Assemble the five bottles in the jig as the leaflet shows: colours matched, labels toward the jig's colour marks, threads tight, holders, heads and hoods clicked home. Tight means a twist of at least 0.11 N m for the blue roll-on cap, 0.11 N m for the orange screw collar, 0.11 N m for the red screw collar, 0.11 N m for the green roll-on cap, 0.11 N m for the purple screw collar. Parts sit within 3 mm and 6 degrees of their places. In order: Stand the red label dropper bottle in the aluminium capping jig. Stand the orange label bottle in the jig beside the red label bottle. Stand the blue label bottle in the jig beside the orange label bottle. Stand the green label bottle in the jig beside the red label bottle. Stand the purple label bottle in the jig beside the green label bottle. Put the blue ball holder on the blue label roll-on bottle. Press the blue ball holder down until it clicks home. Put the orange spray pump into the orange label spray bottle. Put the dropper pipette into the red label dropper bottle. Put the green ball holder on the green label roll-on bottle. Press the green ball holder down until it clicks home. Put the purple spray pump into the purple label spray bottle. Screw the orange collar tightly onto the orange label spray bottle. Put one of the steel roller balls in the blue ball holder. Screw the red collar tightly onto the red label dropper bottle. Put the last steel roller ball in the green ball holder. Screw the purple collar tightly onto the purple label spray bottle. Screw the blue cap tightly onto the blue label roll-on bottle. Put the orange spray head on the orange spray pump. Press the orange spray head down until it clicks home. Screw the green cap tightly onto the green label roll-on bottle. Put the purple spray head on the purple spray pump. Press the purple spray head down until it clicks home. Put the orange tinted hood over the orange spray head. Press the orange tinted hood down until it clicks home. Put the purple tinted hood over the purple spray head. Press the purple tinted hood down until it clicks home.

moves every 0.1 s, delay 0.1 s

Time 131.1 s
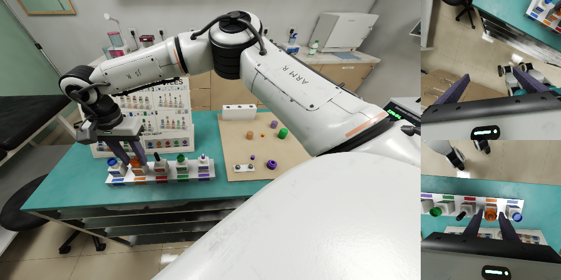C546 R438599321500600500404500472047e511518327 L400561239500600500581500559128e382521171 E464546

R500500500500450500500
R500500500500450500500
R500500500500450500500
R499500500500450500500e500504501
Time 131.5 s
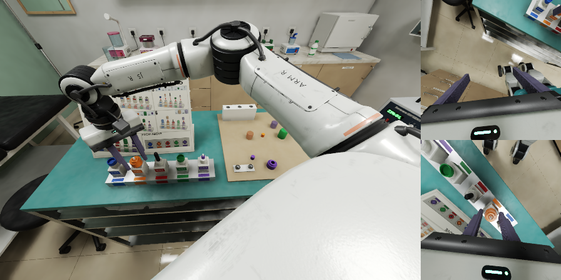C546 R438599321500600500442500419047e512521328 L400561239500600500581500559128e382521171 E464546

R500501500500450500500
R500500500500450500500
R500500500500451500500
R500500500500451500500
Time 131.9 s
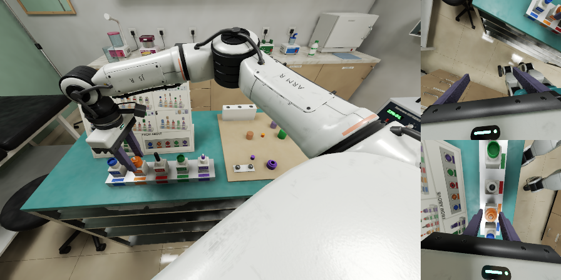C546 R437599321500600500523500403047e512523329 L400561239500600500581500559128e382521171 E464546

R500500500500450500500
R500500500500450500500
R500500500500450500500
R500500500500450500500e500501500
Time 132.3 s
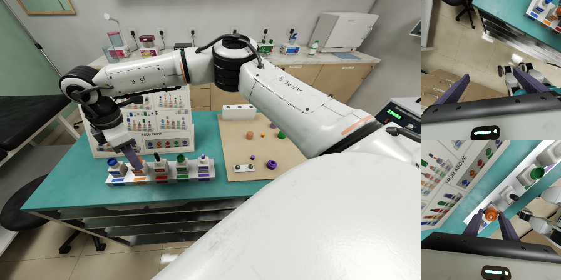C546 R437599321500600500584500446047e512525329 L400561239500600500581500559128e382521171 E464546

R500500500500451500500
R500500500500457500500
R500500500500466500500
R500500500500481500500
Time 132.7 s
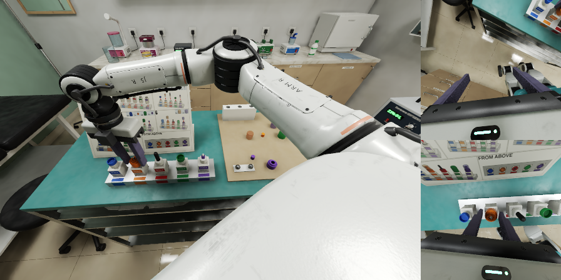C546 R437599321499600500600501498047e512526330 L400561239500600500581500559128e382521171 E464546

hold
hold
R500500500500500500483
hold
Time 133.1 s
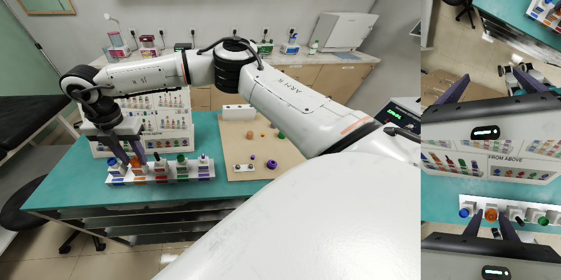C546 R437599321499600500600501503047e512526330 L400561239500600500581500559128e382521171 E464546

hold
hold
R500500500500503500500
R500500500500514500494
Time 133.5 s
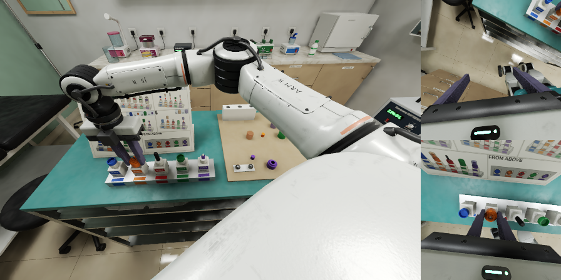C546 R437599321500600500600500499035e512526330 L400561239500600500581500559128e382521171 E464546

R500501500500527500500
R500501500500539500500
R500501500500546500500
R500501500500549500500
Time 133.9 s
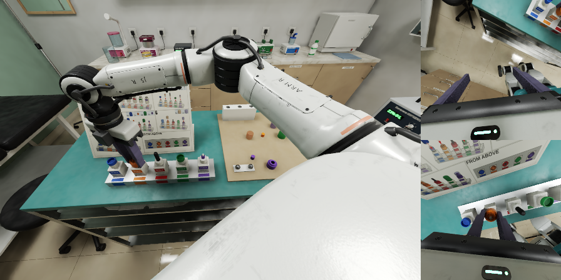C546 R438599321500600500581500441035e512525329 L400561239500600500581500559128e382521171 E464546

R500501500500550500500e498493498
R500501500500549500500
R500501500499549500500
R500501500499550500500
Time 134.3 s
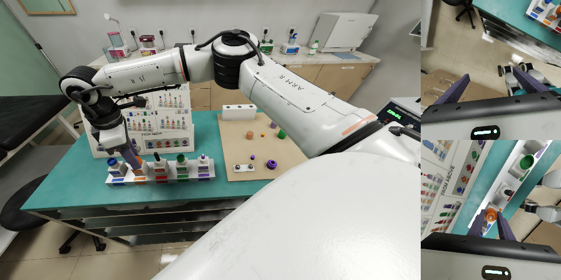C546 R438599321500600500519500402035e512523329 L400561239500600500581500559128e382521171 E464546

R500500500500550500500
R499500500500550500500
R499501500500550500500
R499501500500549500500
